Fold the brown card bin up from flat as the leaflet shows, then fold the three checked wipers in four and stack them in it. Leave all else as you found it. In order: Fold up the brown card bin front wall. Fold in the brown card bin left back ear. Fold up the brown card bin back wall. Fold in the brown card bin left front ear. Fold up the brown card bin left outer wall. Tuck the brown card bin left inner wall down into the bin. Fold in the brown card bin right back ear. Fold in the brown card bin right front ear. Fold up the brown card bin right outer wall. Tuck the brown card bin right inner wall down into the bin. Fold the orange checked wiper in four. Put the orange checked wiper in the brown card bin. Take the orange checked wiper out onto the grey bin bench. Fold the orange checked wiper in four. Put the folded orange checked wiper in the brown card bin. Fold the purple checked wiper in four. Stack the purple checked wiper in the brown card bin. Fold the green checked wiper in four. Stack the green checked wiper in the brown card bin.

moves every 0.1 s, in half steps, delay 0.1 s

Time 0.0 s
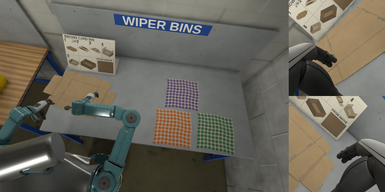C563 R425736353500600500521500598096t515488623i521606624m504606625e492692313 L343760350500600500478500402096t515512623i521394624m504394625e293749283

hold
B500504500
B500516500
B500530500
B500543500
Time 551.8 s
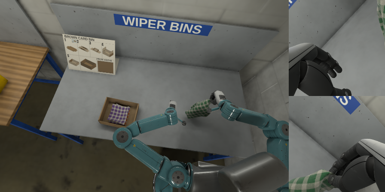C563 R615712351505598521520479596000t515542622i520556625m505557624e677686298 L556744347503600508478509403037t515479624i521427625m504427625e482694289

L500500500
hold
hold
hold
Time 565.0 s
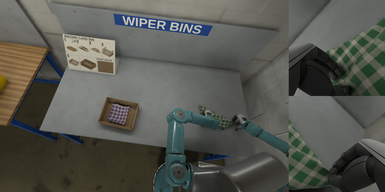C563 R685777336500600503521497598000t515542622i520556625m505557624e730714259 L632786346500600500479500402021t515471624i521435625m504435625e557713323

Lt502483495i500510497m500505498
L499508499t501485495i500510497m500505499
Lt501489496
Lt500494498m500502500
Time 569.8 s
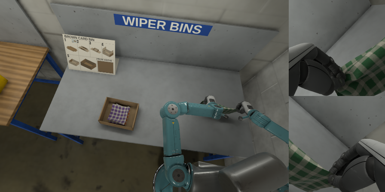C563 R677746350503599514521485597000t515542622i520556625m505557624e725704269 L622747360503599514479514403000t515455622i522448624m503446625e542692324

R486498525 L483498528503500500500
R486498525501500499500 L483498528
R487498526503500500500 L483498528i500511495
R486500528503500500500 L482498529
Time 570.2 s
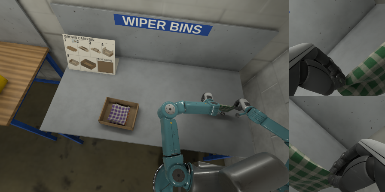C563 R674745356504599515521484596000t515542622i520556625m505557624e721704274 L618746367503599515479515403000t515455622i520447625m503446625e539693324

R484500526 L482498532503500500500
R483500528 L482498532
R483498528503500500500 L482498532
R487498523 L484500526501500499500
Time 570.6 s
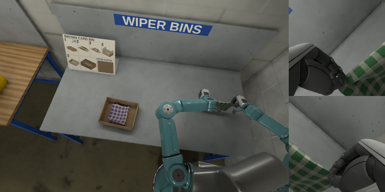C563 R670745362504599516521483596000t515542622i520556625m505557624e717704279 L615746374503599516479516404000t515454622i522448624m503446625e537693324

R491500516 L488500519e493496499
R495500509 L493500510
Lt503486494
hold
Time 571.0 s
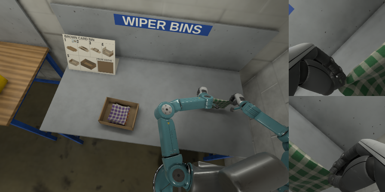C563 R669745364504599517521483596000t515542622i520556625m505557624e715705280 L613746376504599516479517404000t515454622i522448624m503446625e536693324

hold
hold
hold
hold
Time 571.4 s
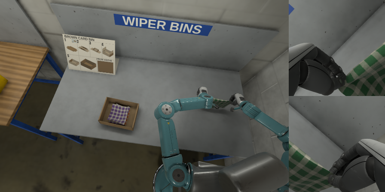C563 R669745364504598517521483596000t515542622i520556625m505557624e715705280 L613746376504599516479517404000t515454622i522448624m503446625e536693324

hold
hold
hold
hold
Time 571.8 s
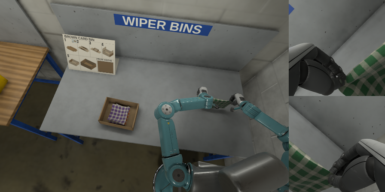C563 R669745364504598517521483596000t515542622i520556625m505557624e715705280 L613746376504599516479517404000t515454622i522448624m503446625e536693324

hold
hold
hold
hold
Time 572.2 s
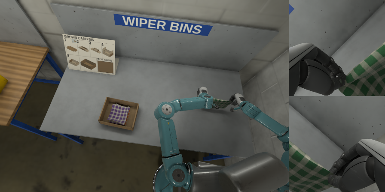C563 R669745364504598517521483596000t515542622i520556625m505557624e715705280 L613746376504599516479517404000t515454622i522448624m503446625e536693324

hold
hold
hold
hold
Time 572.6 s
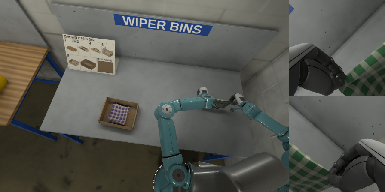C563 R669745364504598517521483596000t515542622i520556625m505557624e715705280 L613746376504599516479517404000t515454622i522448624m503446625e536693324

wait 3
R499500483 L498500485
R497500465497500500500 L497500465499500501500
R494500444e520492481 L494498444496500502500
R492500431496500502500 L492498431496500502500
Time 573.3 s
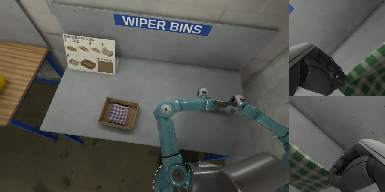C563 R668745359504599516521484596000t515542622i520556625m505557624e718704278 L612746371503599516479516404000t515454622i522448624m503446625e534692323

R492500428493500502500 L491500430496500502500
R492502431 L492500431494500500500e487488496
R494502435494500500500 L494500435494500500500
R494502438493500502500 L491500438494500503500
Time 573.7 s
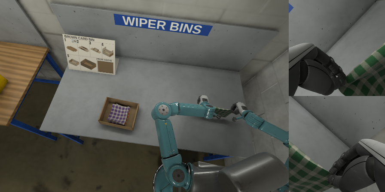C563 R667745343503599513521487597000t515542622i520556625m505557624e723704272 L611746356503599513479513403000t515454622i522448624m503446625e530691323

R493502442493500502500 L491502441494500503500
R493502445494500500500e511494485 L493502445493500502500
R492502447494500500500e508492488 L494502446
R493502451494500500500 L495502449496500502500
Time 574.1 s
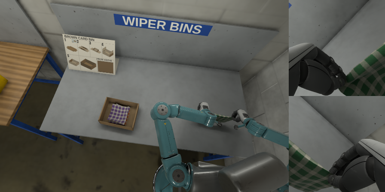C563 R665745331502600509521491597000t515542622i520556625m505557624e725703269 L609746343502600509479509403000t515454622i522448624m503446625e530690322

R493504454494500500500 L493502454496500502500
R494504456494500500500 L492502458493500502500
R494504459493500502500 L492502461493500502500e503492500
R492504464 L494502462494500500500
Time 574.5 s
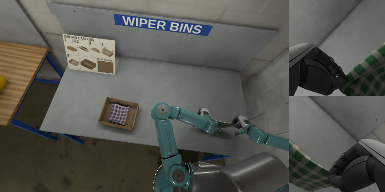C563 R664746320502600505521494598000t515542622i520556625m505557624e727704267 L607747333501600505479505402000t515454622i522448624m503446625e530690322

R491504465496500502500 L492504464496500502500
R491506465496500502500 L493506466496500502500
R493510469494500500500 L493508469496500502500
R495512476494500500500 L494512473496500502500
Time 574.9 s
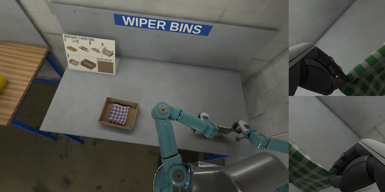C563 R662748313500600502521498598000t515542622i520556625m505557624e727704266 L606748325500600502479502402000t515454622i522448624m503446625e531690323

R496514486e500498500 L498514485496500502500
R500516494497500500500 L500516497
R502518507 L502518510497500500500
R504520520497500500500 L504520520
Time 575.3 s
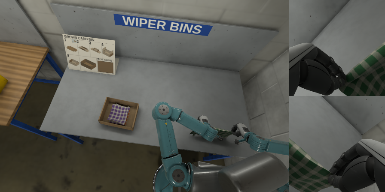C563 R661751310500600500521500598000t515542622i520556625m505557624e727705266 L605751322499600500479500402000t515454622i522448624m503446625e531692323

R506520527 L504522528497500500500
R507520528499500501500 L506522529
R507520528499500501500 L507520528
R506520527 L506518527e500504500
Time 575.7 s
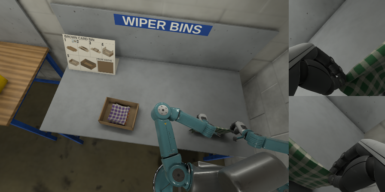C563 R663755316500600498521502598000t515542622i520556625m505557624e727707266 L606755328499600498479498402000t515454622i522448624m503446625e531695323

R504518525 L504518525499500501500
R507516525499500501500 L507516525
R507518525 L507518525499500499500
R507518525 L505518524499500499500
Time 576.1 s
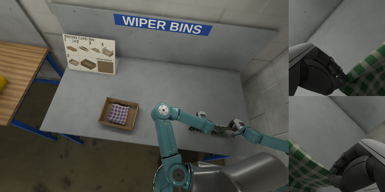C563 R664759321499600497521503598000t515542622i520556625m505557624e726709267 L608759334499600497479497402000t515454622i522448624m503446625e532697323

R504518525497500500500 L504518525497500500500
R504518525 L506518527
R507518525497500500500 L506520527497500500500
R507518525497500500500 L505518524496500502500
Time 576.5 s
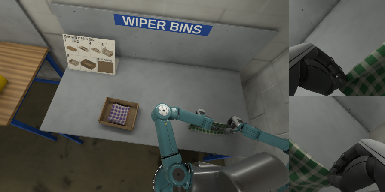C563 R665763327499600495521505598000t515542622i520556625m505557624e724711269 L609763339499600495479495402000t515454622i522448624m503446625e532699323

R505520524496500502500 L505518524
R505520524496500502500 L505518524497500500500
R504518525 L504520525497500500500
R504518525497500500500 L506518527497500500500
